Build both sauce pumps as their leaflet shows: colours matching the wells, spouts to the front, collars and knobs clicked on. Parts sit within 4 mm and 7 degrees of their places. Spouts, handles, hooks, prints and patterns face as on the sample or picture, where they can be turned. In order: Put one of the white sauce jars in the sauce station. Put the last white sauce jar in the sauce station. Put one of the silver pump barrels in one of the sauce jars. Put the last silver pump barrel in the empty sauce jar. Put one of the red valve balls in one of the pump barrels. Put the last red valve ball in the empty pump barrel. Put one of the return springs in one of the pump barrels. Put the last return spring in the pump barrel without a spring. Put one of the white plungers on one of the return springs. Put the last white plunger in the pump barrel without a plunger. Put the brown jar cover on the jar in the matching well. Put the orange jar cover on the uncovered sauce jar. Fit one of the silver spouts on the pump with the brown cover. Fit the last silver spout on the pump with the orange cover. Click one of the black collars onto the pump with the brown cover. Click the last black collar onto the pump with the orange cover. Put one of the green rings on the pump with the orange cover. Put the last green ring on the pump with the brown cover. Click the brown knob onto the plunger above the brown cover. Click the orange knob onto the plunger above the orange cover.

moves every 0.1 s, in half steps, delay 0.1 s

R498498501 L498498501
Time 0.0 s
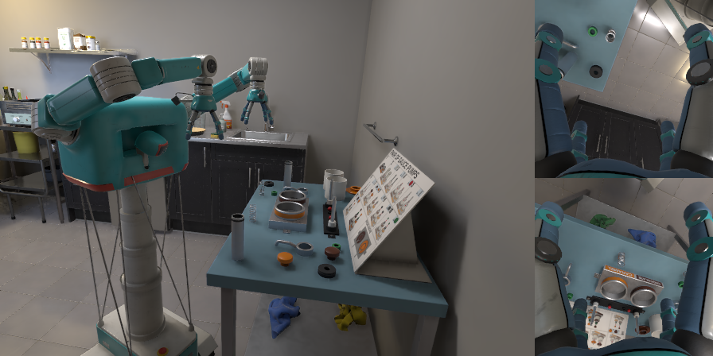C517 R448545509500600500553500585126t500427623i572500623m500572623r428500623e406505452 L489542580499600501447500415126t500573623i573500623m500427623r427500623e465501647

R498492501e509516499 L498492501e509510499
R498478501e519532500 L497480499e522518498
R500468500e523530502 L500470500e528516496
R500470500e520522506 L500468500e527516495
R498480501e517526508 L497478499e526526493
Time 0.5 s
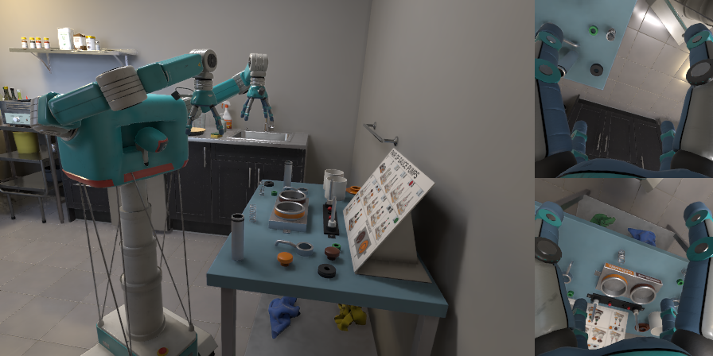C517 R448539509500600500553500585126t500427623i572500623m500572623r428500623e410510452 L490536580500600501448501415126t500573623i573500623m500427623r427500623e470504646

Re511524507 Le520530494
hold
L498496501
hold
hold
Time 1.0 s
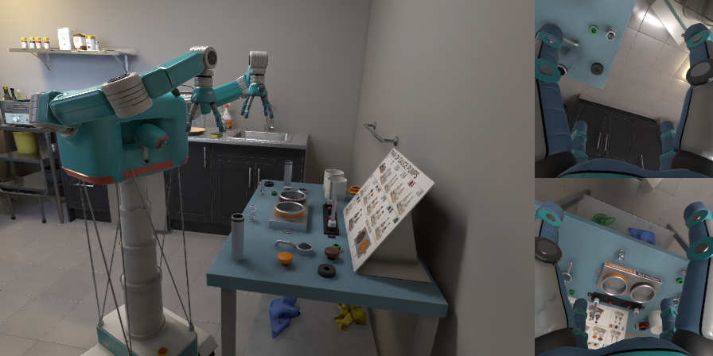C517 R448539509500600500553500585126t500427623i572500623m500572623r428500623e411513453 L489536580500600501448501415126t500573623i573500623m500427623r427500623e473508645

B501500498
B502500491
L500498500 B505500480
B508499469
B510498460
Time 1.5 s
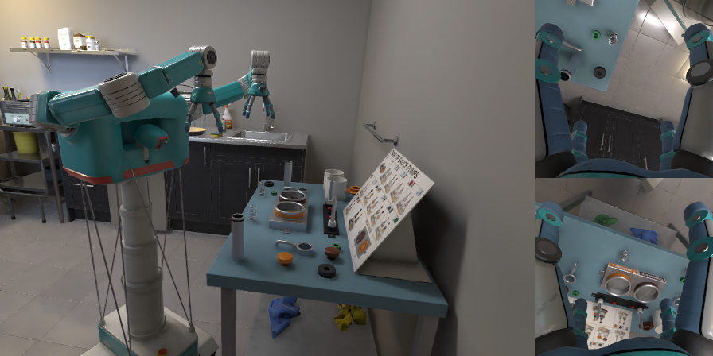C517 R448539505501600500557500582126t500427623i572500623m500572623r428500623e408513450 L493536574500600501443501418126t500573623i573500623m500427623r427500623e480508638

R501498497 L502498496 B512497452
R499498498 L501498497 B514496445
L501498497500502500500 B516495442
B518493441
B519491441
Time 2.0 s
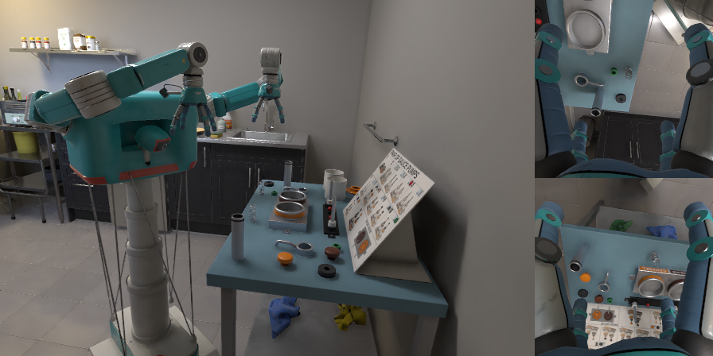C517 R444539483500600500575500566126t500427623i572500623m500572623r428500623e392513440 L504536539500600501425500434126t500573623i573500623m500427623r427500623e507508605

R499498498 L499498498 B520489441
B521486442
B522484442
B521482442
B521480444
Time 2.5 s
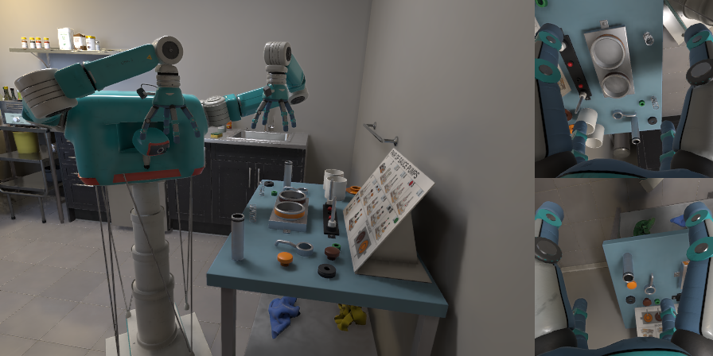C517 R432539457500600500591500540126t500427623i572500623m500572623r428500623e370513431 L507536493500600501409500460126t500573623i573500623m500427623r427500623e529508555

B520478449
B518476453
B516474458
B515472466
B512470474
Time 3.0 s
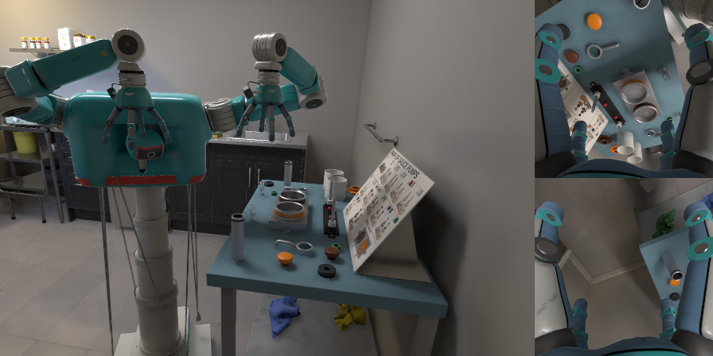C517 R418539438500600500599500517126t500427623i572500623m500572623r428500623e352513428 L499536454500600501401501483126t500573623i573500623m500427623r427500623e536508509

L499498503 B509469482
B506467491
B503466502
B500464511
R502496506 L503496508498498501500 B496464509
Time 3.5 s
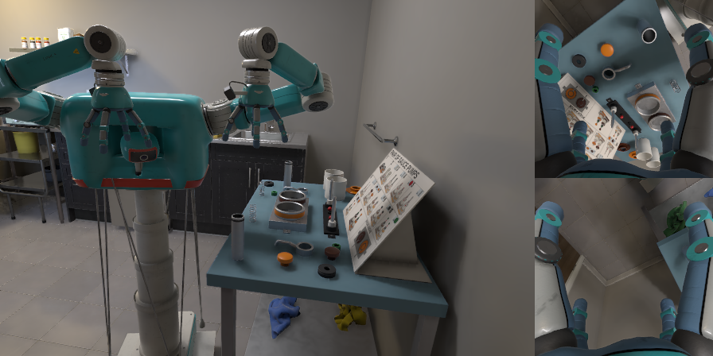C517 R414539431500600500600500510126t500427623i572500623m500572623r428500623e346513427 L496536442500600501400501490126t500573623i573500623m500427623r427500623e537508493

L502496506 B490465495
L499496506500500500500 B484467466
B479468437
R494498499 L495498496 B475469421
B472468411
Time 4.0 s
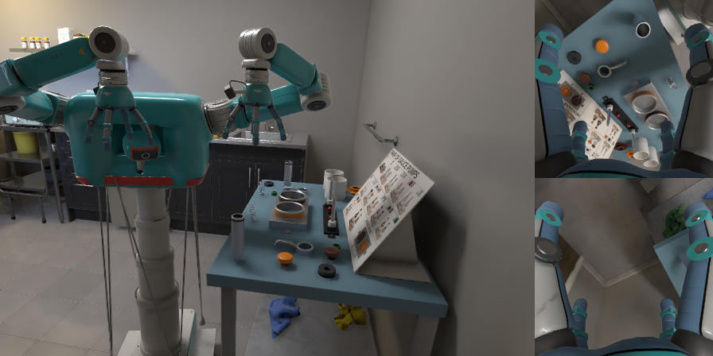C517 R409539437500600500600500504126t500427623i572500623m500572623r428500623e341513436 L491536443500600501400500496126t500573623i573500623m500427623r427500623e535508492

L500498500 B469467404
R499498503 B467466400
B467464399
L499498498 B468462401
B470460405
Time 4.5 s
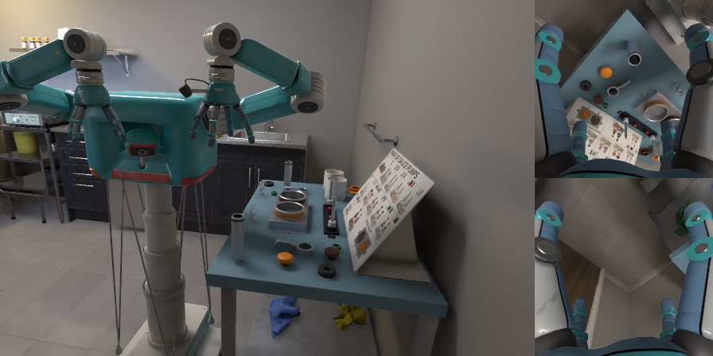C517 R388539451500600500597500476126t500427623i572500623m500572623r428500623e324513465 L468536433501600501403500524126t500573623i573500623m500427623r427500623e526508470

L500498500 B473458412
B478456423
L501498502 B485454434
B492453447
R501498497 L502500499 B498452460
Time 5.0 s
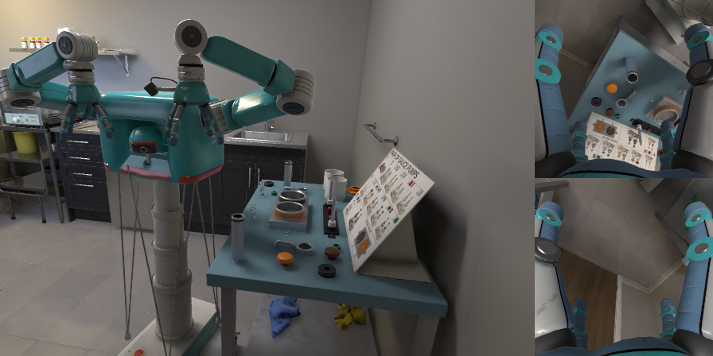C517 R380539460500600500593500463126t500427623i572500623m500572623r428500623e318513487 L457536432501600501407500537126t500573623i573500623m500427623r427500623e518508459

B500452472
L500498500 B499451495
R504498502 B495451511
B490452512
L503494508 B485454518
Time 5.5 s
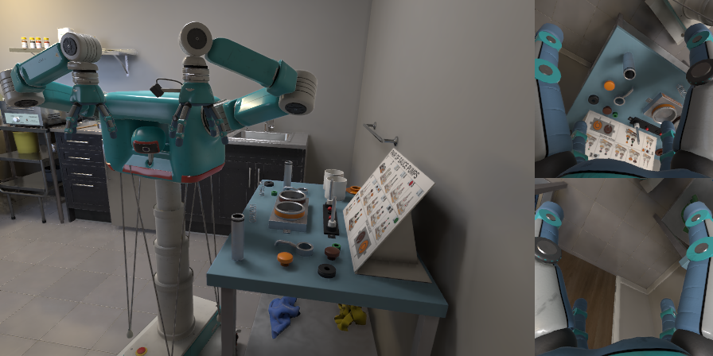C517 R385539464500600500594500467126t500427623i572500623m500572623r428500623e322513487 L464536439501600501405500532126t500573623i573500623m500427623r427500623e523508469

R498498501 L499496503 B482455525
R502498499 B479457534
B476458541
R502496503 B473461545
B471464549
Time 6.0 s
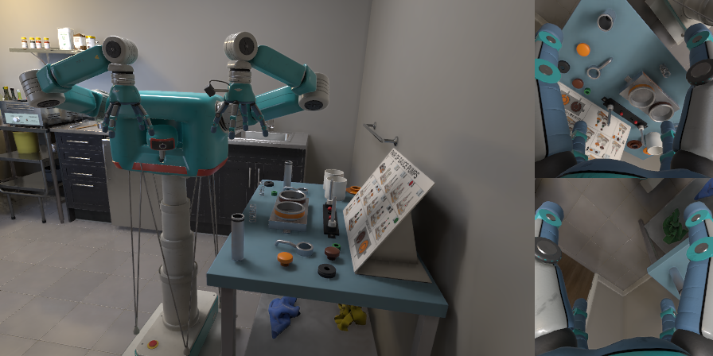C517 R407539480500600500600500491126t500427623i572500623m500572623r428500623e338513488 L489536475500600501400500509126t500573623i573500623m500427623r427500623e539508513

R500498500 L500498500 B470466555
B468468558
R501498502 L501498502 B467471559
B466474557
B466477556
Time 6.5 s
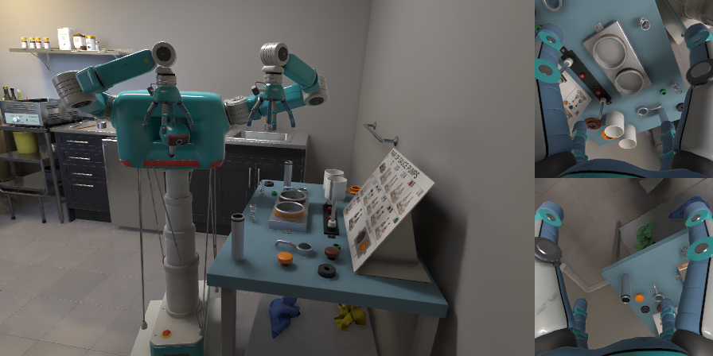C517 R427539501500600500599500517126t500427623i572500623m500572623r428500623e360513491 L508536518500600501401500483126t500573623i573500623m500427623r427500623e545508573

B467480555
B468482552
B468485547
B470488540
B474491532
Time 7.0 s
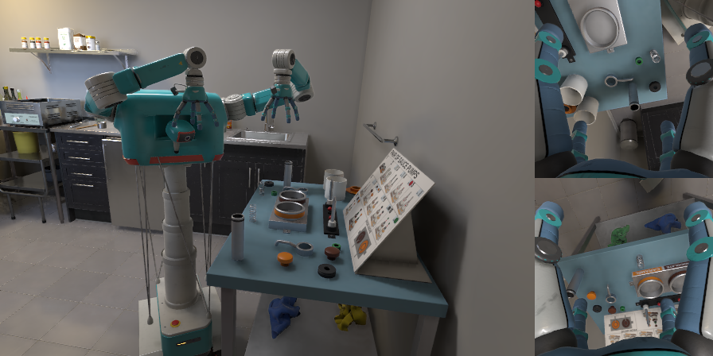C517 R441539526500600500591500541126t500427623i572500623m500572623r428500623e379513499 L514536563500600501409500458126t500573623i573500623m500427623r427500623e536508625

B477493526
B481494521
B485495515
R499498498 L501498497 B490497509
B494497505
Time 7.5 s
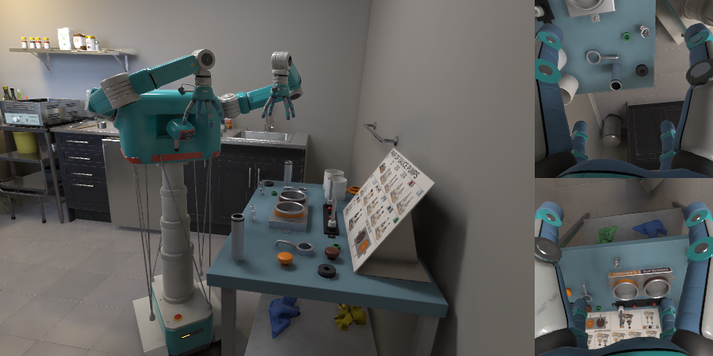C517 R443539537500600500587500550126t500427623i572500623m500572623r428500623e384513505 L513536581500600501413500450126t500573623i573500623m500427623r427500623e529508645

hold
hold
L518510510500498500500 B500500500
L538526523500496500500
L561540532500492500500
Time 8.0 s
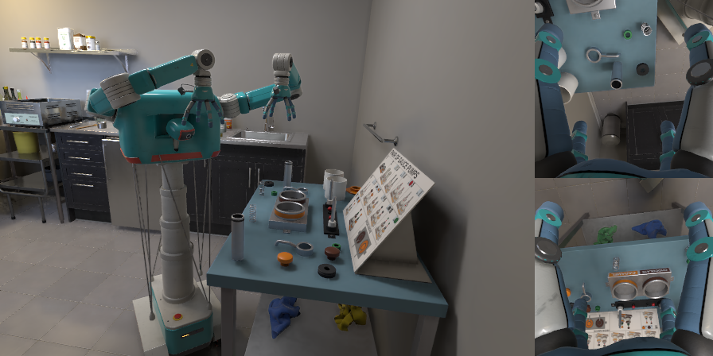C517 R443539537500600500587500550126t500427623i572500623m500572623r428500623e383513506 L519540584500600501414500448126t500573623i573500623m500427623r427500623e528509649

L572548539500490500500
L576552542500488500500
L578554541499488498500
L578554541499488498500
L579556542499488498500
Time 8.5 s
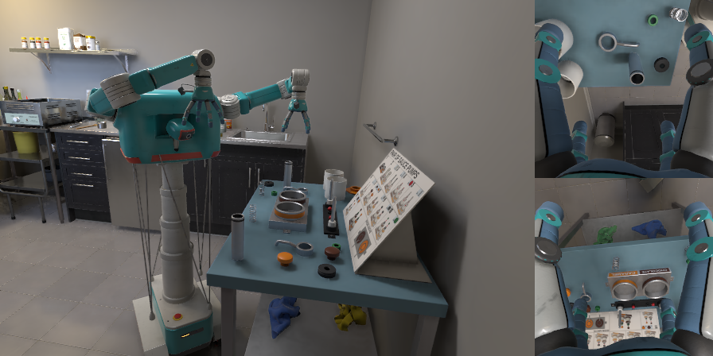C517 R443539538500600500587500550126t500427623i572500623m500572623r428500623e383513506 L538554594500600501420501440126t500573623i573500623m500427623r427500623e523508663

L578554541499488498500
L577554539500488500500
L577556539500488500500
L575558540499486498500
L575558540499486498500
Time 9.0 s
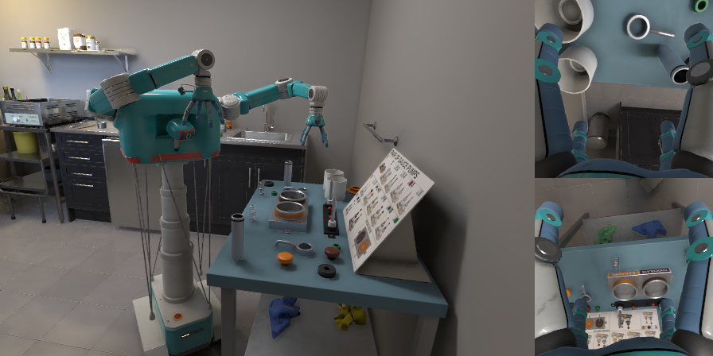C517 R443539538500600500587500550126t500427623i572500623m500572623r428500623e383513506 L561571606500600501429501430126t500573623i573500623m500427623r427500623e522510666

L575558540499488498500
L574560538500488500500
L572562539500488500500
L570564536499490498500
L564562533501490497500
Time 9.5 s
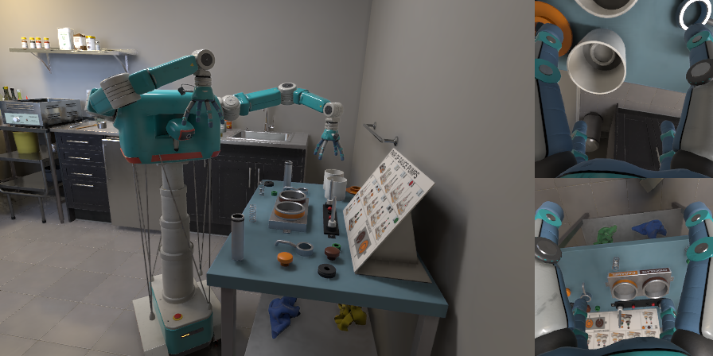C517 R443539538500600500587500550126t500427623i572500623m500572623r428500623e383513506 L579587616500600500436500423126t500573623i573500623m500427623r427500623e526517662

L547552525e514528474
L526540514500496500500
L510518505
hold
L498498501
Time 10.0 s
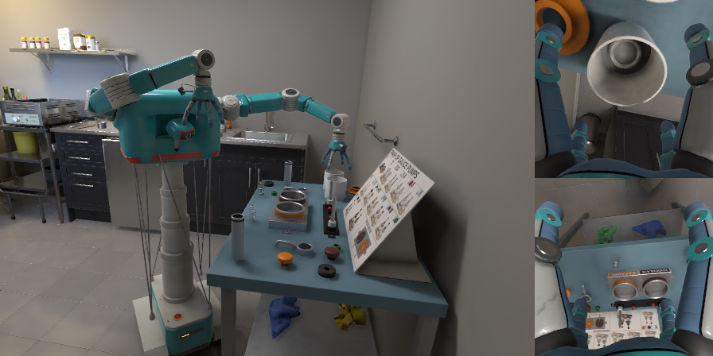C517 R443539538500600500587500550126t500427623i572500623m500572623r428500623e383513506 L586596620500600501439500421126t500573623i573500623m500427623r427500623e529523658

L498498501
hold
hold
L498494501
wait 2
L499496503
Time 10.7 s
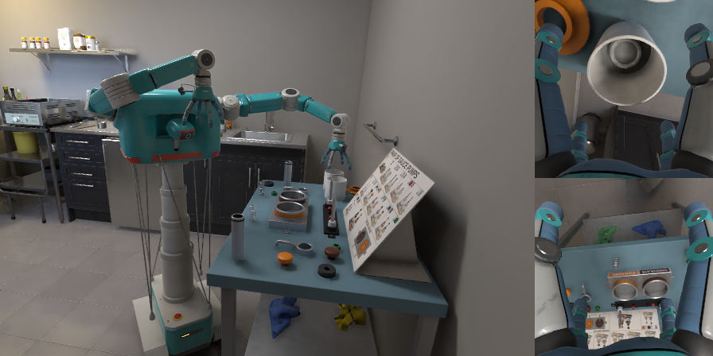C517 R443539538500600500587500550126t500427623i572500623m500572623r428500623e383513506 L586596620500600501439500421126t500573623i573500623m500427623r427500623e529522658

hold
hold
L494514502t500492500i491500500m500509500r509500500
L492530503t500492501i495500501m500505501r505500501
L494540502501500497500t500496501i494500502m500506502r506500502
L498540501t500498499i497500499m500503499r503500499
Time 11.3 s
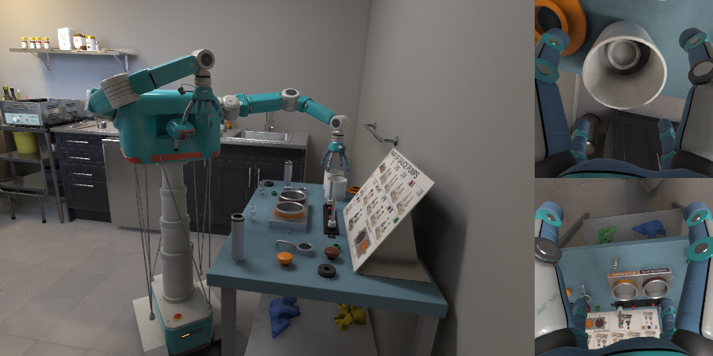C517 R443539538500600500587500550126t500427623i572500623m500572623r428500623e383513506 L585602620501600501439501421120t500566624i567500624m500433624r433500624e529524658

L498536501i497500499m500503499r503500499
L500528500t500498499
L498516501t500497500i497500499m500503499r503500499
Lt500498500i499500500m500501500r501500500
Lt500497501i494500501m500506501r506500501
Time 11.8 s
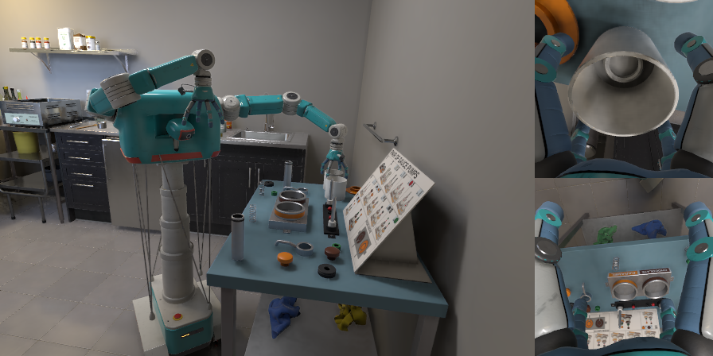C517 R443539538500600500587500550126t500427623i572500623m500572623r428500623e383513506 L585609620501600501439501421112t500563623i562500623m500438623r438500623e530527657

Lt500498500i499500500m500501500r501500500
Lt500498501i494500501m500505501r506500501
Lt500497500i497500500m500503500r503500500
Lt500497500i496500500m500504500r503500500
Lt500497499i497500499m500503499r503500499
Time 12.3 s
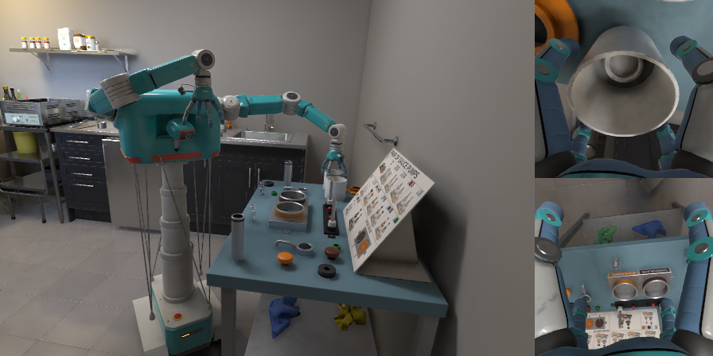C517 R443539538500600500587500550126t500427623i572500623m500572623r428500623e383513506 L585608620501600501439501421102t500559624i557500624m500443624r443500624e530527657

Lt500497499i497500499m500503499r503500499
Lt500497500i496500500m500504500r504500500
Lt500496500i495500500m500505500r505500500
Lt500496500i495500500m500505500r505500500
Lt500496500i495500500m500505500r505500500
